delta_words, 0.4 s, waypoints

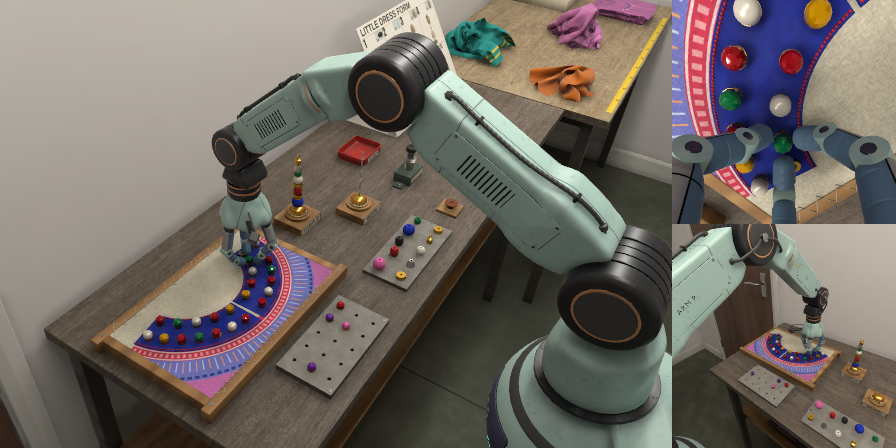R -131 798 892, 1 100 -1, -97 1 25, 19, tips 0 -19 146, 14 8 145, -15 9 145. Base. Camera 1646, 3 62 78, 100 -5 0

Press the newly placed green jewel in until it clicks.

R right 1 up 12 away 1 tipaway 0 close 5t500505501i497498502m503498502 B499500500
